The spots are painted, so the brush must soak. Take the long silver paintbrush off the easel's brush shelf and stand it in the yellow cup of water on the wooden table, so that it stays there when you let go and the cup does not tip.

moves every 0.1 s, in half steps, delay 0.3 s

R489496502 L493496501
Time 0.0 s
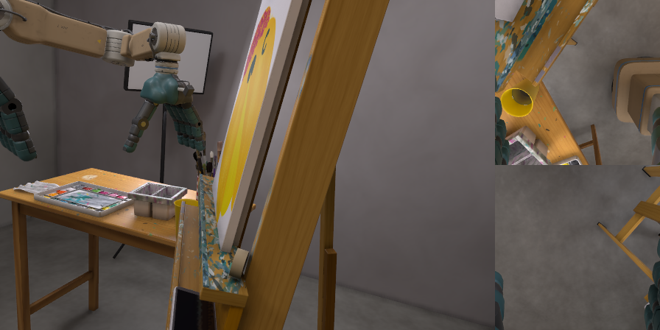C514 R403533379500600500572500570156t500404681i543593684m514593684r486593684l457593684e324486403 L449552512500600500428500431156t500597680i543407683m514407683r486407683l457407683e396493577

hold
L493498496497496500500
L486504485490492501500
L478510474484486504500
L473512465481480506500
L468512454476474509500
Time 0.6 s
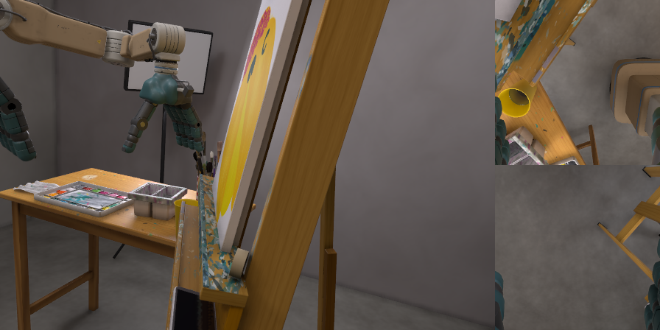C514 R403533379500600500572500570156t500404681i543593684m514593684r486593684l457593684e324486403 L449552511500600499429499430156t500597680i543407683m514407683r486407683l457407683e396493577

L459512442471468513500
L451510436467460517500
L447504432462454524500
L444496429461448531500
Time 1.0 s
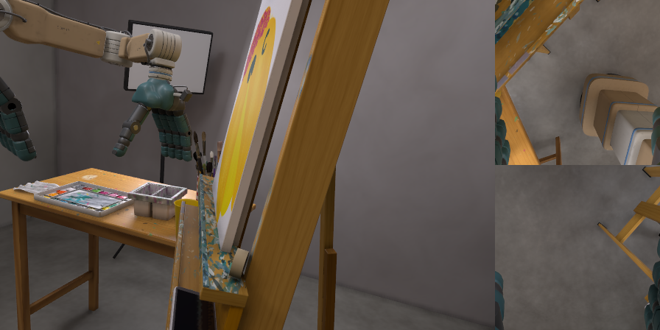C514 R403533379500600500572500570156t500404681i543593684m514593684r486593684l457593684e324486403 L443556501495598482443482420156t500597680i543407683m514407683r486407683l457407683e395494579

R490498504 L446488427460440540500
L450480429462434547500
L458472435461430552500
L466466444464428558500
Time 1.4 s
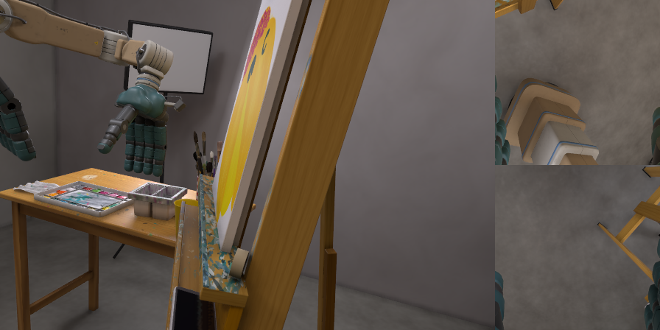C514 R403533379500600500572500570156t500404681i543593684m514593684r486593684l457593684e324486403 L431557485487587453482451415156t500597680i543407683m514407683r486407683l457407683e391493583

L479464454465426565500
L491464467467426570500
L505470482469426570500
L514476495472428570500
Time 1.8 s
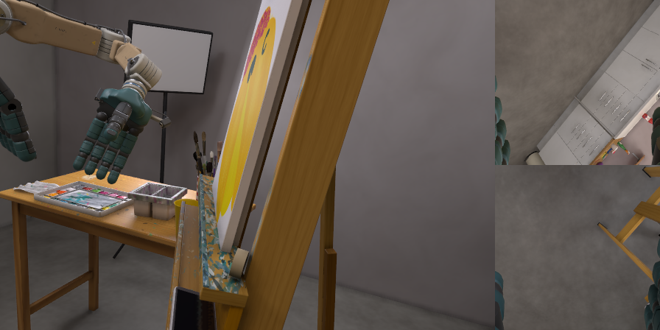C514 R403533379500600500572500570156t500404681i543593684m514593684r486593684l457593684e324486403 L423552470488565425549438439156t500597680i543407683m514407683r486407683l457407683e387491588

L521484508474430568500
L526492519477434566500
L529502528480438560500
L526508533483442555500
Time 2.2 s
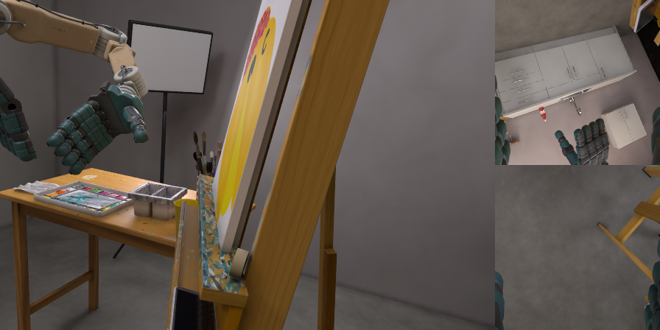C514 R403533379500600500572500570156t500404681i543593684m514593684r486593684l457593684e324485403 L426547466506544410596472493156t500597680i543407683m514407683r486407683l457407683e382489593

L520512539484448548500
L516512540487456539500
L511512539490464531500
L506508533492472524500
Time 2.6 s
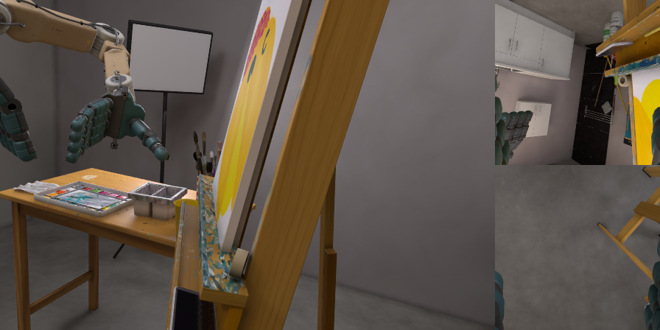C514 R403533379500600500572500570156t500404681i543593684m514593684r486593684l457593684e324485403 L433549471529539413590519539156t500597680i543407683m514407683r486407683l457407683e378489596

L502504526495482515500
L499498517498492507500
L497494508
hold
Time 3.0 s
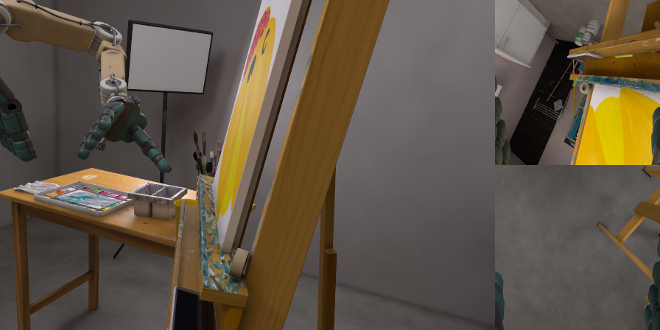C514 R403533379500600500572500570156t500404681i543593684m514593684r486593684l457593684e324485403 L437553478542541419570542558156t500597680i543407683m514407683r486407683l457407683e376488598

L494492505500500500500
hold
L494492505500498500500t500496500i500504500m500504500r500504500l500504500
L497492506496496504500t500490500i500510500m500510500r500510500l500510500
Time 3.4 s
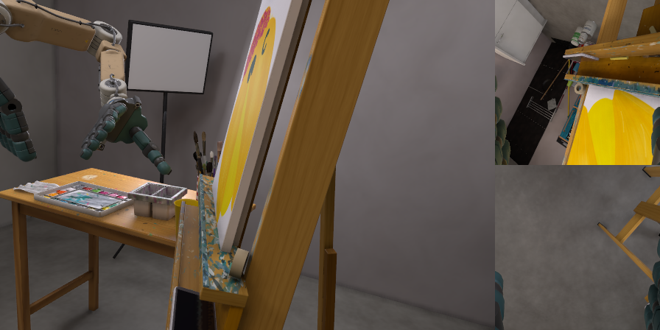C514 R403533379500600500572500570156t500404681i543593684m514593684r486593684l457593684e324485403 L437554479543542420568544559156t500597680i543407683m514407683r486407683l457407683e375488598

L497494506491492508500t500488500i500512500m500512500r500512500l500512500
R491496503 L496496504490490512500t500489500i500511500m500511500r500511500l500511500
L496498504488488514500t500490500i500511500m500511500r500511500l500511500
L496500504484484515500t500490500i500511500m500511500r500511500l500511500
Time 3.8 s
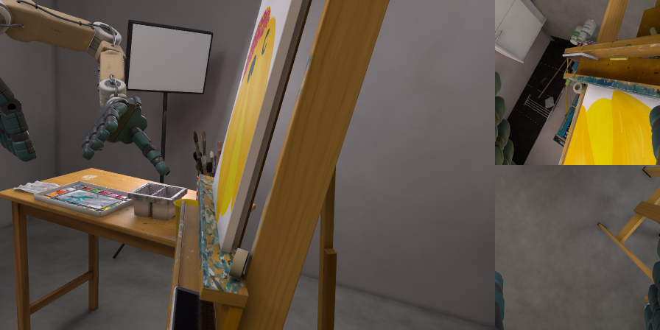C514 R403533379500600500572500570156t500404681i543593684m514593684r486593684l457593684e324485403 L438554479544541420565547560152t500591681i543413684m514413684r486413684l457413684e375488598

L493502504481482518500t500490500i500511500m500511500r500511500l500511500
L493504501481482518500t500491499i500511500m500511500r500511500l500511500
L494506500481482518500t500491499i500511500m500511500r500511500l500511500
L496510498481482518500t500491499i500511500m500511500r500511500l500511500
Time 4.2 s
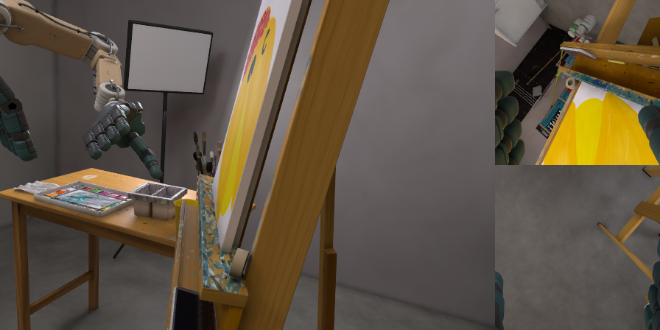C514 R403533379500600500572500570156t500404681i543593684m514593684r486593684l457593684e324485403 L438555478548538421552560560127t500579681i543426684m514426684r486426684l457426684e371496599

L499514499482482519500t500490500i500511500m500511500r500511500l500511500
L499516496481482521500t500489500i500511500m500511500r500511500l500511500
L500520492481482521500t500489500i500511500m500511500r500511500l500511500
L503522489484482521500t500489500i500510500m500510500r500510500l500510500
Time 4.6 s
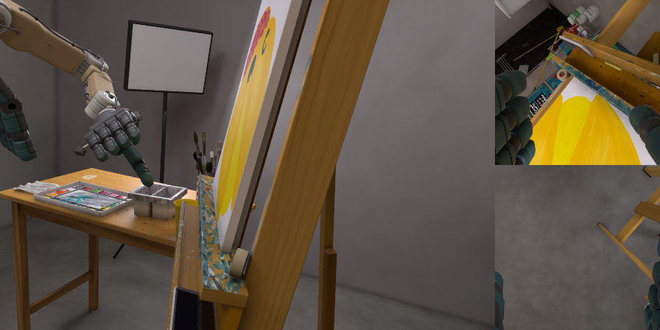C514 R403533379500600500572500570156t500404681i543593684m514593684r486593684l457593684e324485403 L438558477554534423534575556105t500570681i543439684m514439684r486439684l457439684e364511599

L503524486482482522500t500489500i500505500m500505500r500505500l500505500
L505524485482482522500t500499500i500500499m500500499r500500499l500500499
L509526483482482522500t500492499i500504499m500504499r500504499l500504499
L511526479482484522500t500498500i500502500m500502500r500502500l500502500
